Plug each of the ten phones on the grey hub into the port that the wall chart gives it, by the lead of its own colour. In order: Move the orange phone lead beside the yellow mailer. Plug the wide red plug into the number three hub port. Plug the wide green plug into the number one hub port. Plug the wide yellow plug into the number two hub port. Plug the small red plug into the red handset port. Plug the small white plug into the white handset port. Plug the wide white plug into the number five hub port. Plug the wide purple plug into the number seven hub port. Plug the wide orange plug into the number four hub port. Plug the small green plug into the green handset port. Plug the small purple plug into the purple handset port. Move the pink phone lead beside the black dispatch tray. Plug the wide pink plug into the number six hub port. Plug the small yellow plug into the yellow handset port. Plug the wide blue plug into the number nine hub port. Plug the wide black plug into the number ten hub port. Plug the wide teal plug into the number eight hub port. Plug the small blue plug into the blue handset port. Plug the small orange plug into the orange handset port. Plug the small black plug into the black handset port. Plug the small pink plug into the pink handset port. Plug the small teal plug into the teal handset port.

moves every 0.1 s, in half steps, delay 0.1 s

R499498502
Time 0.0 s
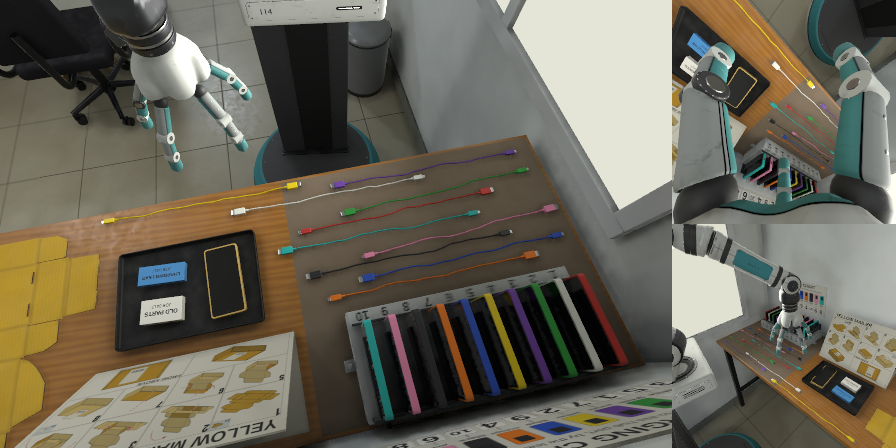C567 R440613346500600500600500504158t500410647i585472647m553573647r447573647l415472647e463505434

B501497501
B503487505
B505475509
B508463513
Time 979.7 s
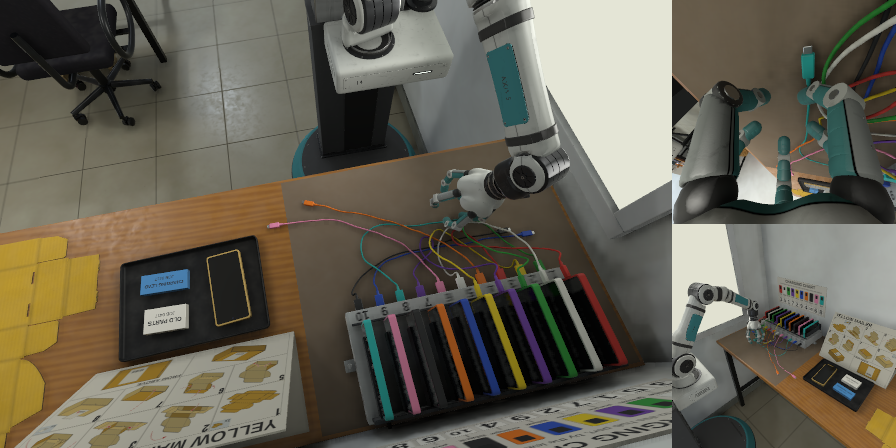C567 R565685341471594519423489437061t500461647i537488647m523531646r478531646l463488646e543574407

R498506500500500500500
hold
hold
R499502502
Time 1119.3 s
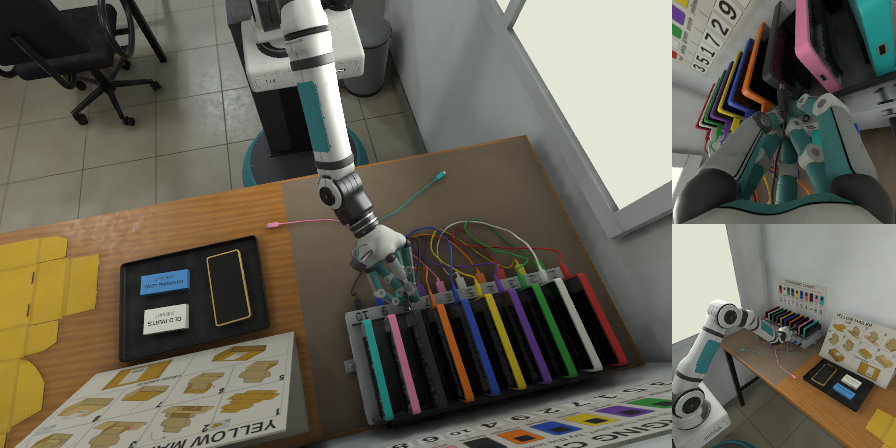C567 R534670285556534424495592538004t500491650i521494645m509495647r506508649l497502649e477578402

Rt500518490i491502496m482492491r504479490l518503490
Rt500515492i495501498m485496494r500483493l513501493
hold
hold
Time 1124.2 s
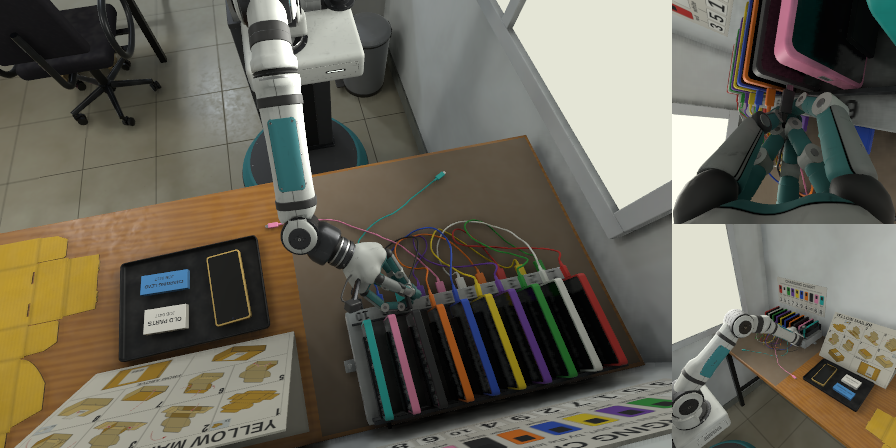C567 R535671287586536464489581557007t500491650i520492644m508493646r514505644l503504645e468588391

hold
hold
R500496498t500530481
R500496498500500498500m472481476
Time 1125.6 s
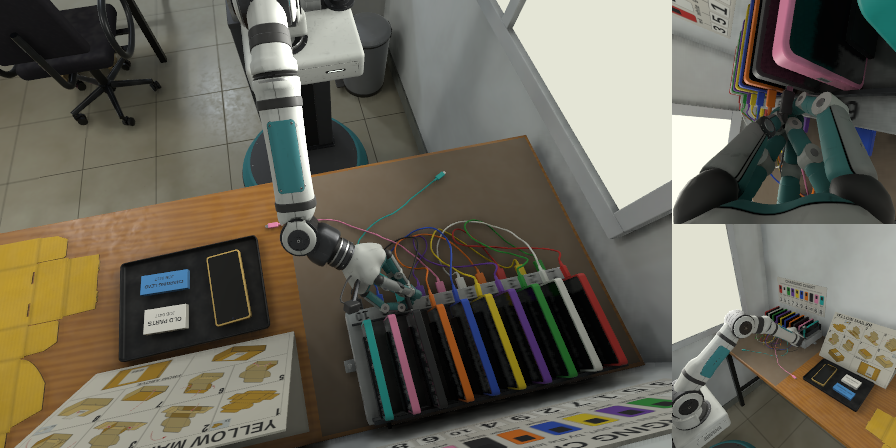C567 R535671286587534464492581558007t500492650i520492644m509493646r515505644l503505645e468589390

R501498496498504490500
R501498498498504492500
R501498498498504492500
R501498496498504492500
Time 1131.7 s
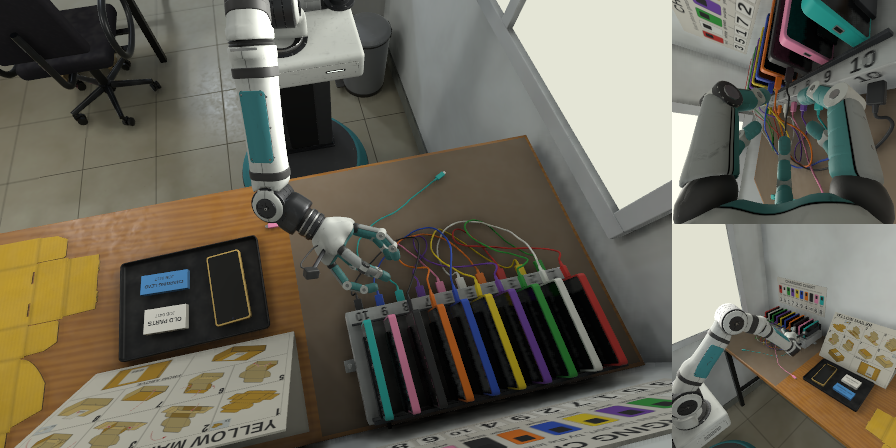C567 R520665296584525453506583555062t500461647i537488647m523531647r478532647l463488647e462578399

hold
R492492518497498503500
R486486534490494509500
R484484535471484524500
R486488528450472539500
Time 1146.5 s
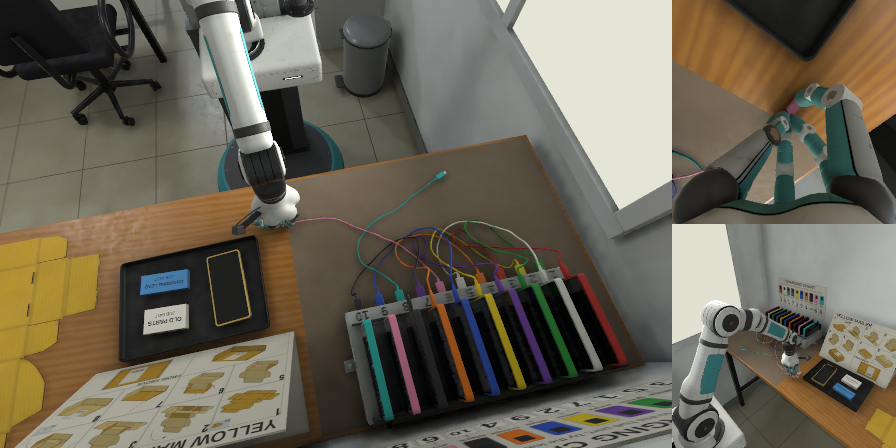C567 R463689332497600499513502599000t500499648i533488646m508508646r497507651l489499652e442566411

R501476504498500515500
R500470502496500516500
R499470502496500516500l522505489
R500472502498500515500r511482489
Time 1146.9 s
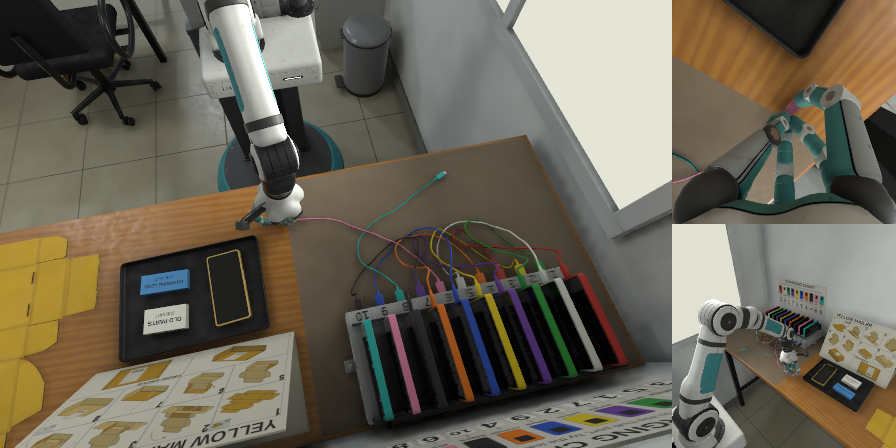C567 R463684332485599497512505599000t500498648i532489646m507509646r496508651l489499652e444565414

hold
R498494500
hold
hold
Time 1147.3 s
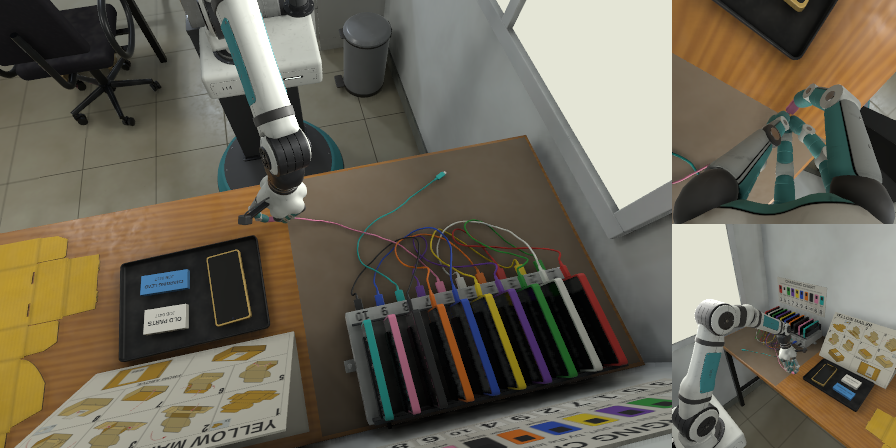C567 R464682332480598496511506599000t500498648i532489646m507509646r496508651l489499652e445565414

R500506502499504496500
R500512502500506492500
R500514502501506489500
R500514502501506489500
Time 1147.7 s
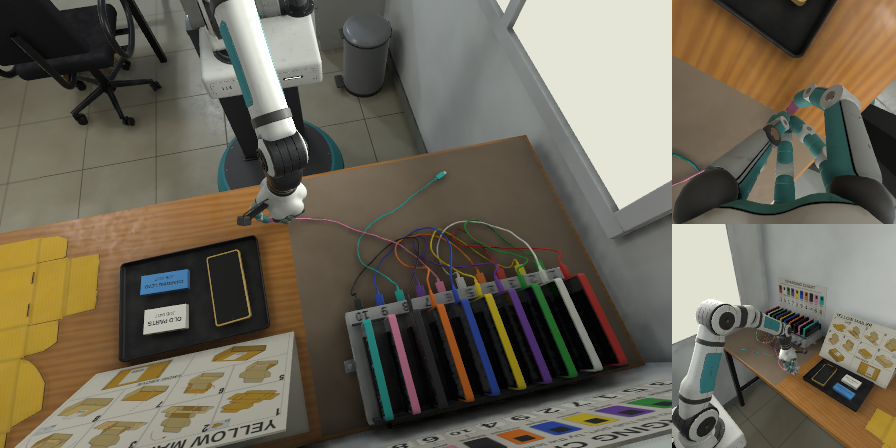C567 R464683332483599497515505599000t500498648i532489646m507509646r496508651l489499652e444565413

R500514502501506489500
R499514504501506489500
R501514504500506490500
R500512502500506492500
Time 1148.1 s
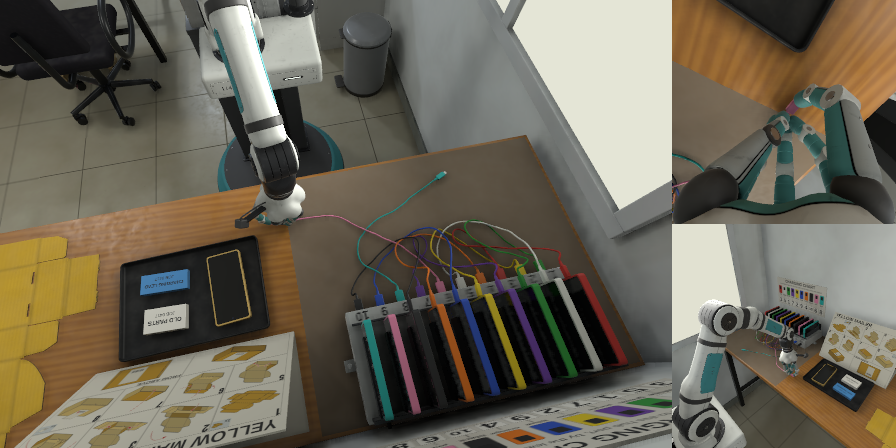C567 R465687333492600499520503598000t500498648i532489646m507509646r496508651l489499652e443565412

R499506502501504494500
hold
hold
hold
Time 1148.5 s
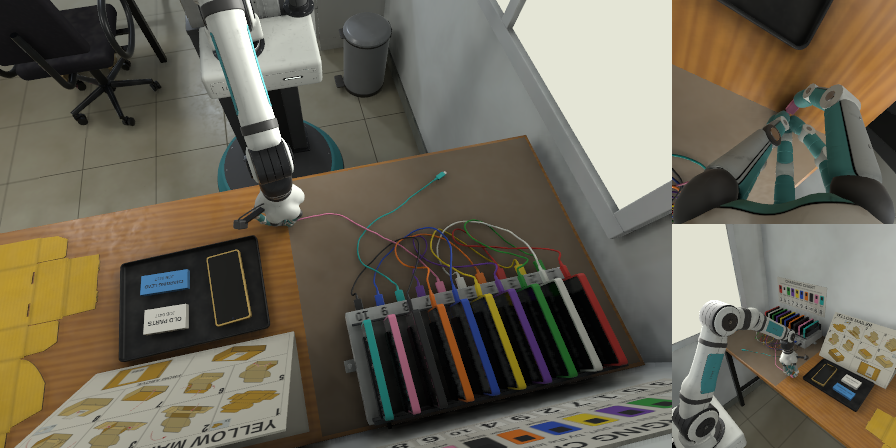C567 R465688333495600499522502598000t500498648i532489646m507509646r496508651l489499652e443565412

R498500500t500511494r511482490
Rt500500499i493503498m498498496r504491495l511501494
Rt500482502i500501499m508512500r491509498l488494499
Rt500468500i504500500m515521500r482522496l476490495
Rt500467498i506499501m514521501r480525495l475491495
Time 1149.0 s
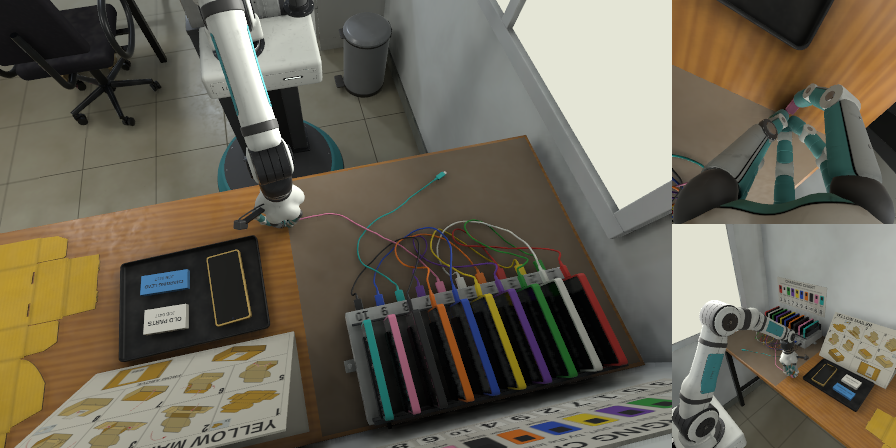C567 R465689333495600499522502598007t500491649i531489645m510513645r495508651l486496651e443566411

Rr484521496
Rt500490498r492511499
hold
hold
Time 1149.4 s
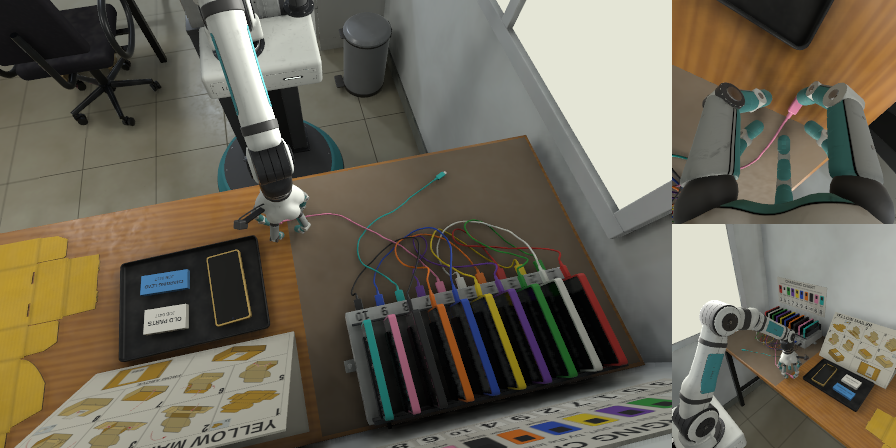C567 R465689333494600499522502598060t500462647i536488647m522530646r477531646l464488647e443566411

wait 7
R499496502
R499492502
R497486503
R492480502501500494500
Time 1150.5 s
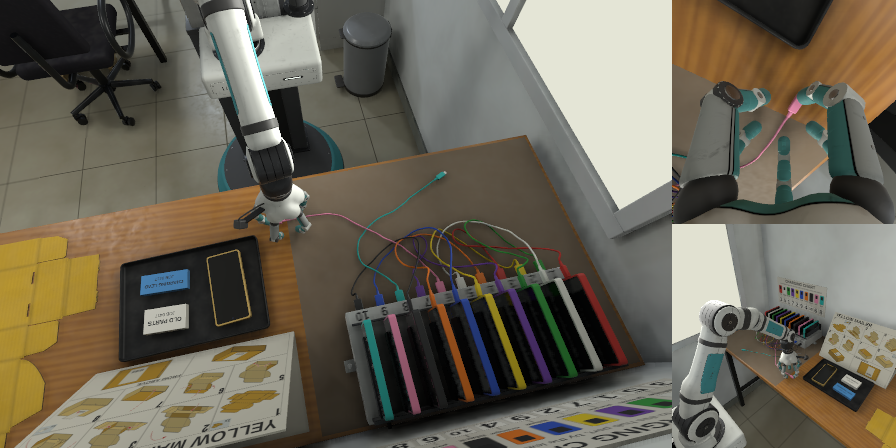C567 R465688333494600499522502598061t500462647i537488647m522531646r477531647l463488647e442565412

R486478501501502487500
R482478502502502485500
R482478500502502483500
R484480502502504483500
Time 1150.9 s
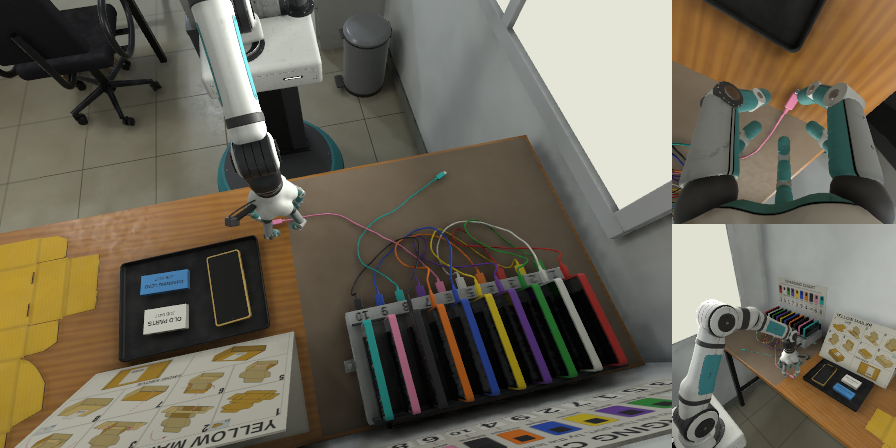C567 R463684333502600500523500597061t500462647i537488647m522531646r477531647l463488647e439563414

R484480502501504485500
R490486502500502492500
hold
R498498500
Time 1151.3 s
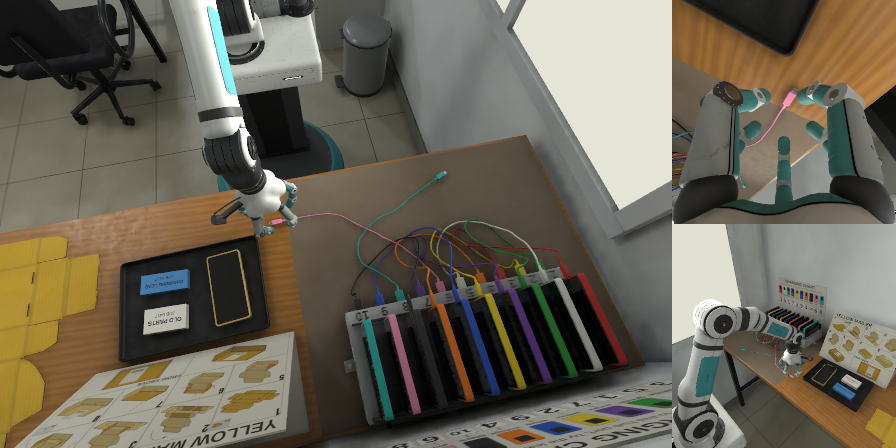C567 R461680333512599500525497597061t500462647i537488647m522531646r477531647l463488647e436562416

hold
hold
hold
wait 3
R507512504500490500500
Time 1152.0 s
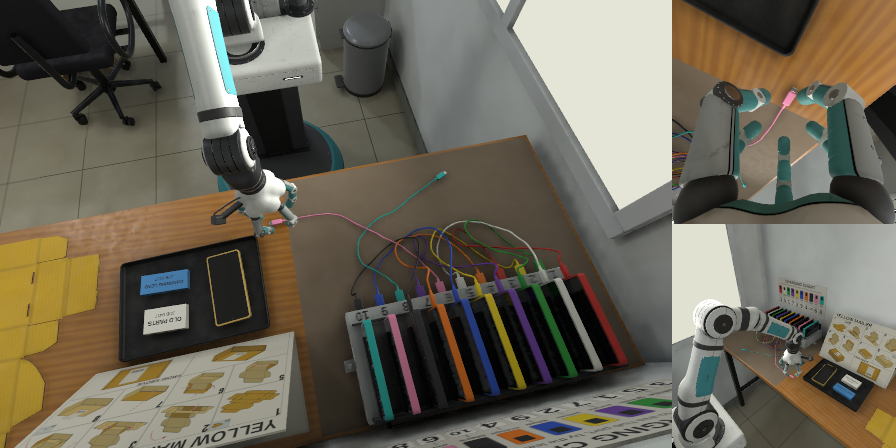C567 R461680333512599500525497597061t500462647i537488647m522531646r477531647l463488647e436562416

R516524508500482500500
R518524508502482500500
R514518505500486498500
R507518502500492498500
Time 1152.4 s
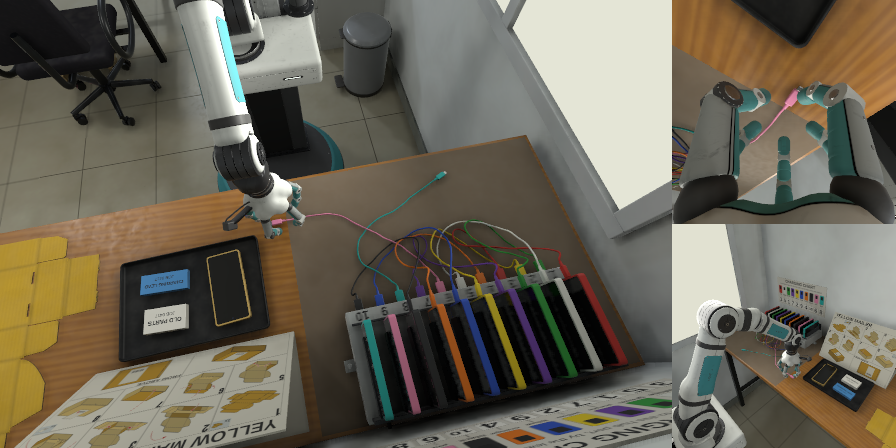C567 R465685334512599502513496599061t500462647i537488647m522531646r477531647l463488647e438564414

R500520502
R498520500
R496516501
R497512503
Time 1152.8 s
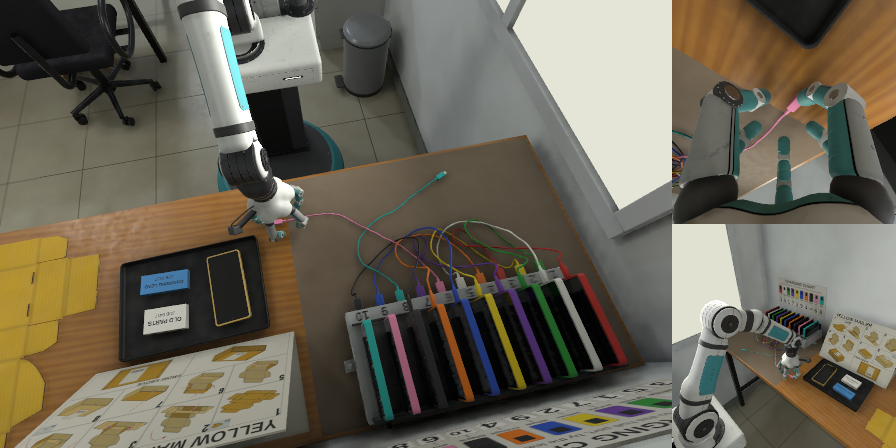C567 R465688334512599502511496599061t500462647i535489645m522531646r477531647l463488647e438565412

hold
R501508504i504498502
Ri504498503
Ri505498503
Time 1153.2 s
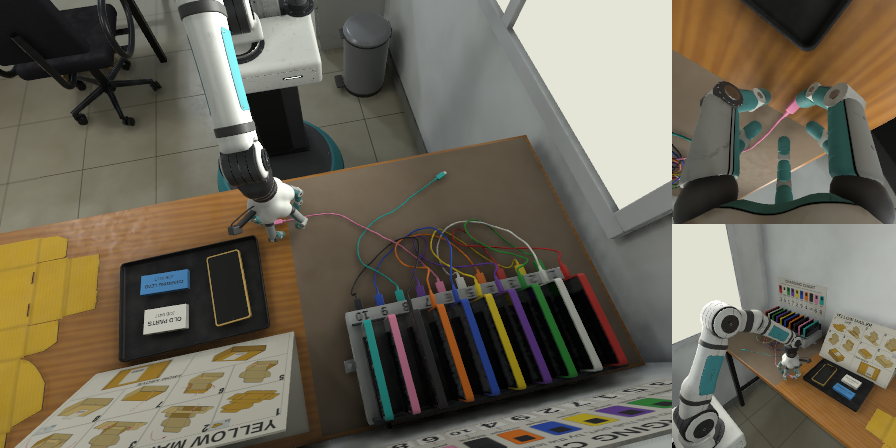C567 R464689334511599502511497599061t500462647i534489645m522531646r477531647l463488647e439565411

R497508503i505498504
R494508501i506497504
hold
Ri508496504
Ri509496504
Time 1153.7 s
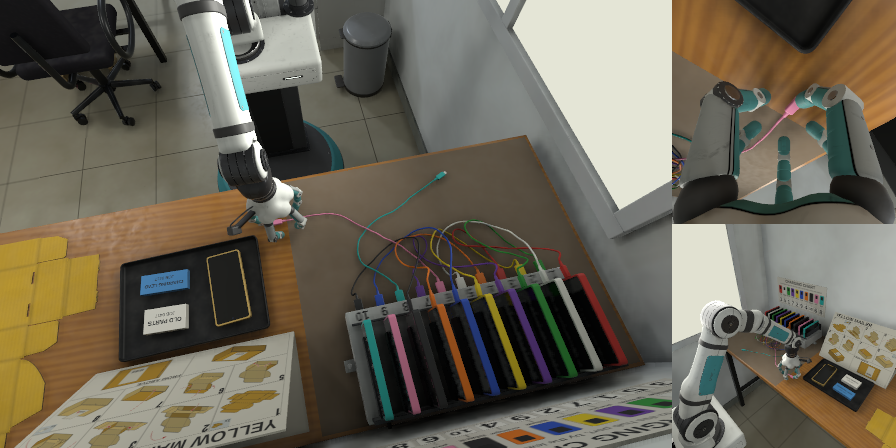C567 R464689334511599502511497599061t500462647i533490645m522531646r477531647l463488647e438565411

Ri510495504
Ri511495505
hold
Ri512495505
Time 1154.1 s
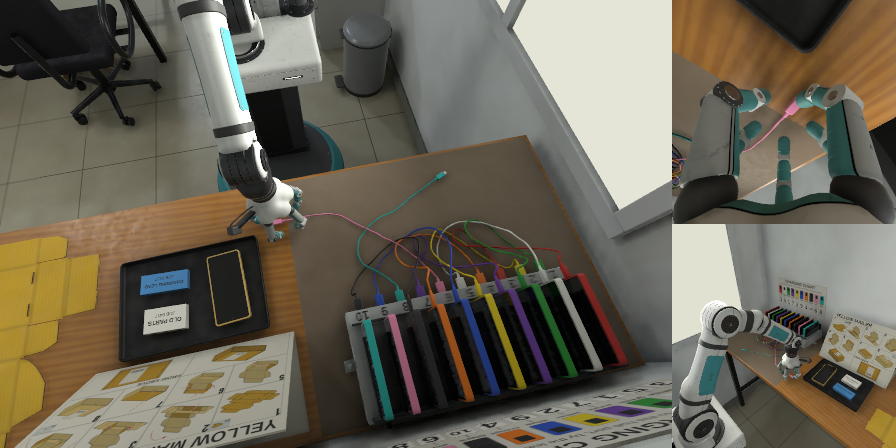C567 R464689334511599502511497599061t500462647i534489646m522531646r477531647l463488647e438565411

R497510503i509496503
Ri504498501
R495506503i504498501
Ri504498500
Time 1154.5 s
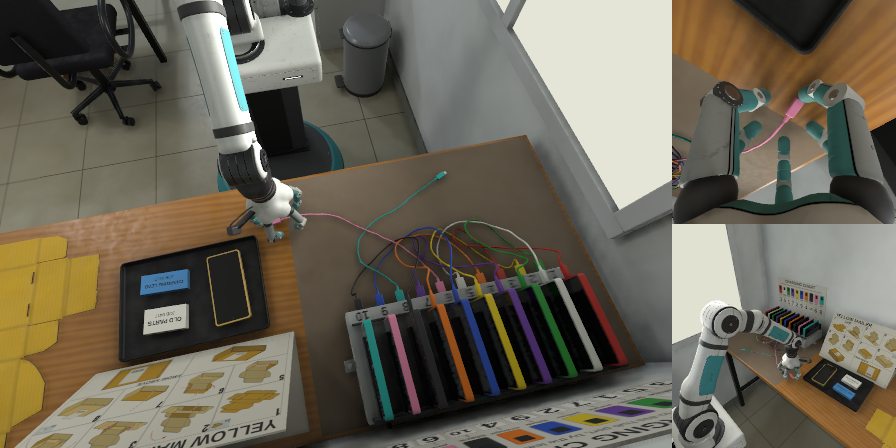C567 R464689334511599502511497599061t500462647i539487648m522531646r477531647l463488647e438565411

Ri504498501
Ri504499501
R499504502
hold
Ri503499501
R499496502
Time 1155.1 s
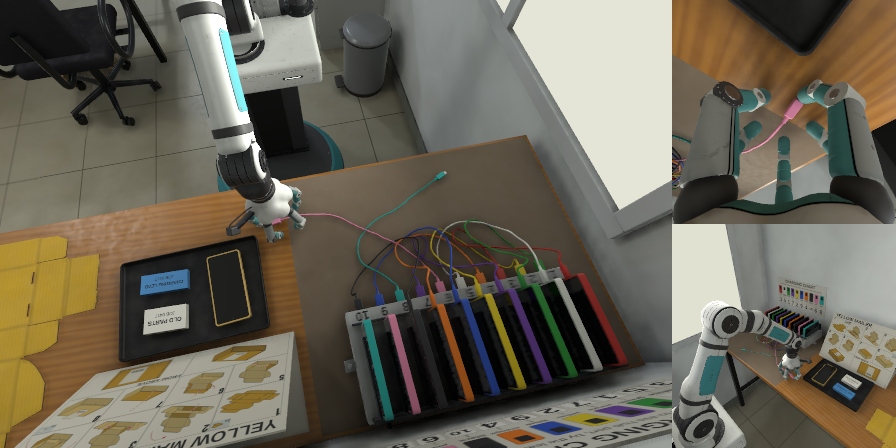C567 R463689334511599502511496599061t500462647i538487647m522531646r477531647l463488647e438565411

R499486502i503500501
R496480501i501500500
R494478501i498501499
R494486501i497501499
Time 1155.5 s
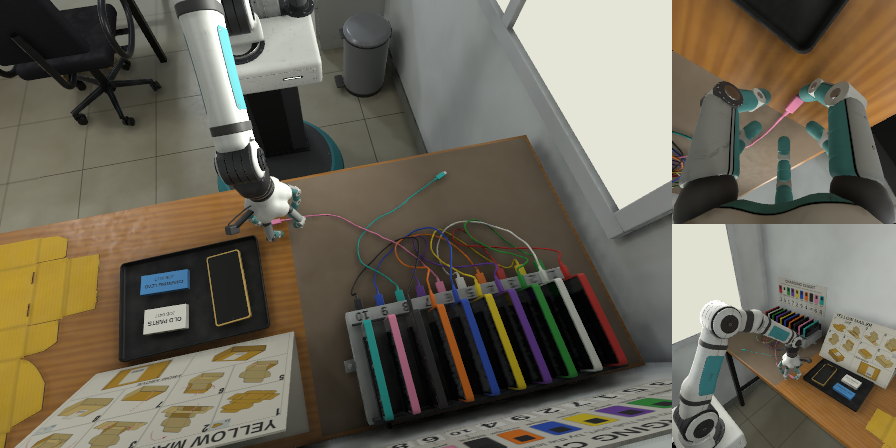C567 R463687334512599503512496599061t500462647i540487648m522531646r477531647l463488647e438564412

R496494501i497501499
R498498500
hold
hold
R500504502
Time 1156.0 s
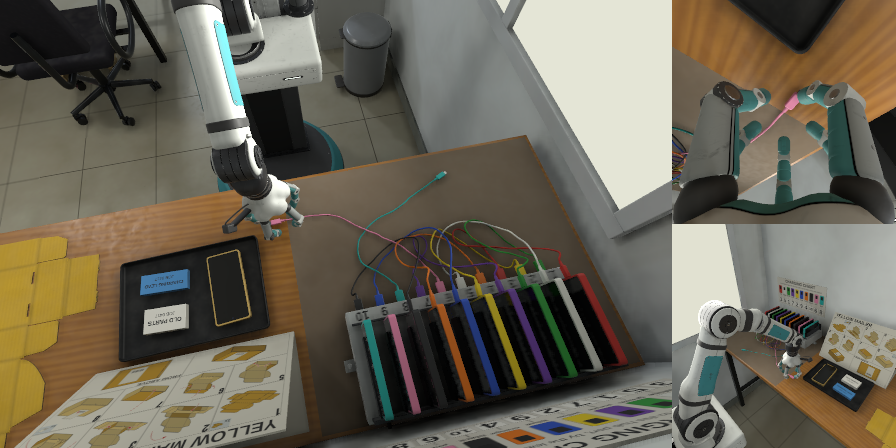C567 R463686334512599503512496599061t500462647i537488647m522531646r477531647l463488647e437564413

R500510502500498500500
R503512503
R503510503500498500500
R503510503498498500500
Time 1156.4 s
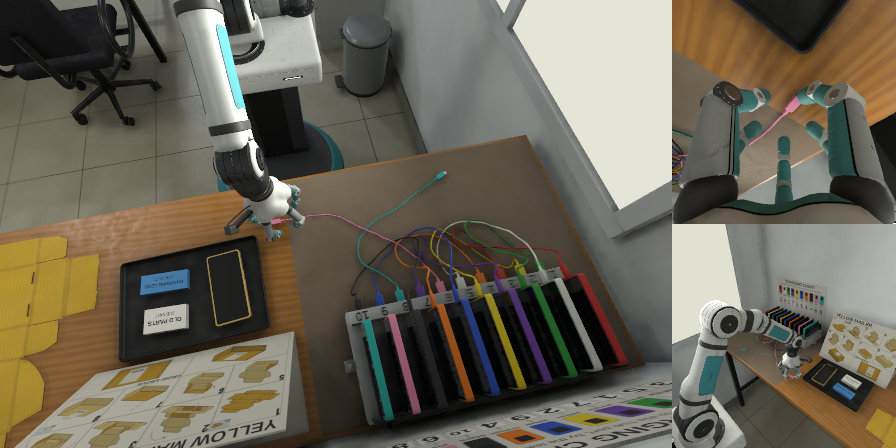C567 R464688334512599503510496599061t500462647i537488647m522531646r477531647l463488647e438565412

R500510502498498500500
R500508502500498500500
hold
hold
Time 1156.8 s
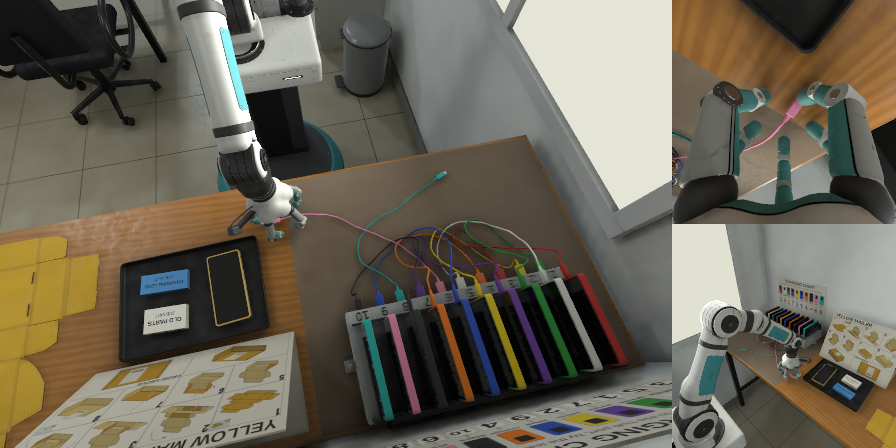C567 R464689334511599502509497600061t500462647i537489646m522531646r477531647l463488647e438565411

R501506504500500500500t500505499i501499501m498498500r502497500l504502499
R501506504499498504500t500506499m497496500r503496500l506502499
R501506504499498504500t500506500i501499501r503496500l505502500
R501506504499500504500t500504500m498496500r503496500l504501500
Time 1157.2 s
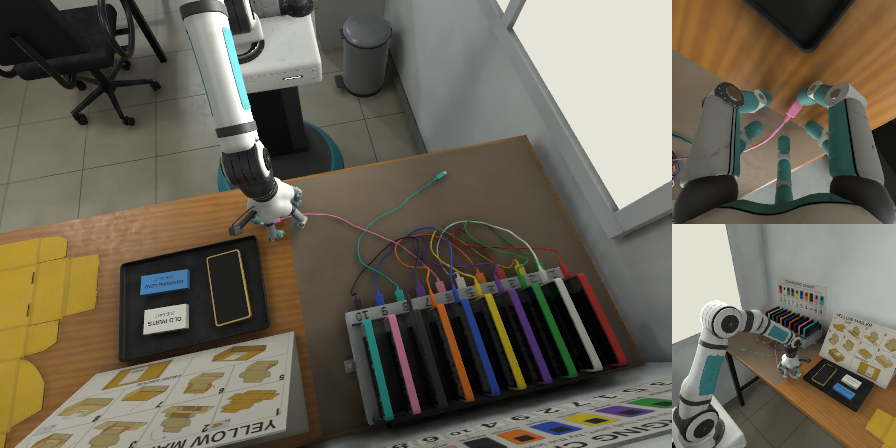C567 R464689334509600502508497600056t500465646i537488646m521529646r478530647l465489646e439565412

R501506504499498504500t500504500i501499501m498496500r503496500l504501500
R500506502499498504500t500505500m498496500r503496500l505501500
R500506502499498504500i502499501m497497500r503496500l505501500
R501506504499500506500t500504500m497497500r503496500l504502500
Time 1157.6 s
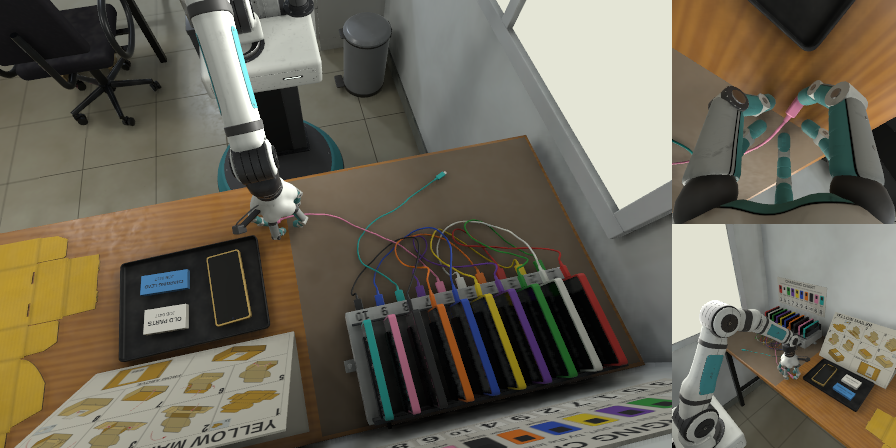C567 R464690334503600500507499600044t500471646i537489646m518524646r482525647l471490647e440565412

R499506504499500506500t500505500m497497500r503496500l505502500
R499506502499498504500t500505500m497496500r503496500l505502500
Rt500505500m497496500r503496500l505501500
Rt500505500m497496500r503496500l505502500
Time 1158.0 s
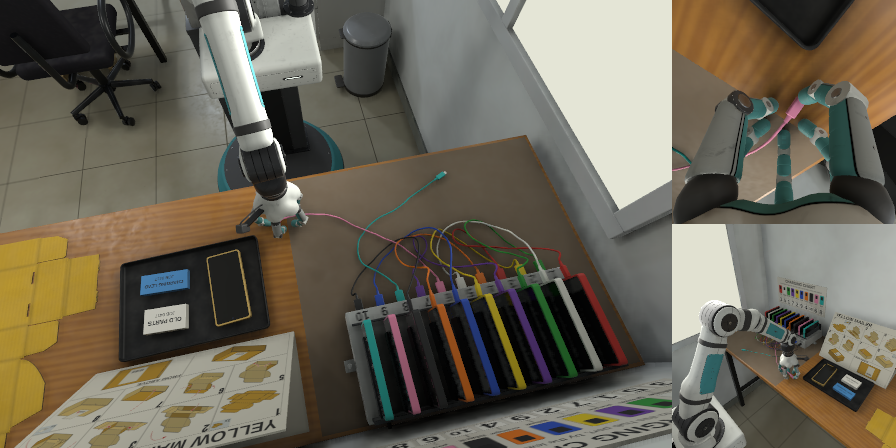C567 R464690334499600500507501600035t500476647i538488646m515521646r485521647l476492647e441565412

Rt500505500i501499501m497496500r503496500l505502500
Rt500505500m497496500r503496500l505502500
Rt500505500m497496500r503496500l505502500
Rt500505500m497496500r503496500l505502500
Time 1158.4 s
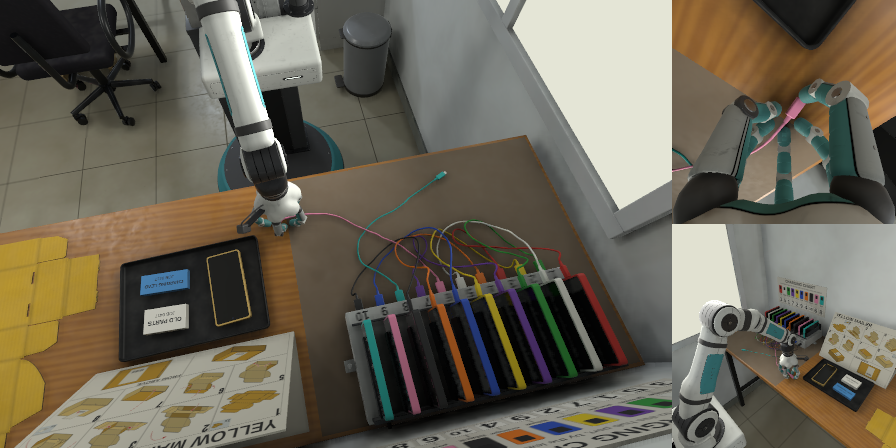C567 R465690334499600500506500600022t500483647i540487647m512516647r489516647l482494647e442565412

Rt500505500m497496500r503496500l505502500
Rt500505500m497496500r503496500l505501500
Rt500505500m497496500r503496500l505501500
Rt500505500m497495500r503496500l505501500
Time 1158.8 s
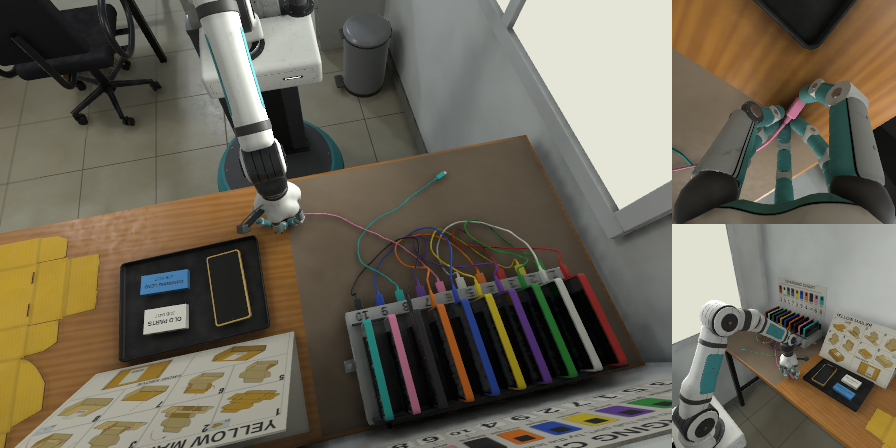C567 R465690334499600500506500600012t500488647i540487647m509513647r491512647l487496647e441565412

Rt500505500m497495500r503495500l505501500
Rt500506499m498497499r503495499l506502499
Rt500507499m500499499r504493501l508502501
Rt500508500r505493501l509502501
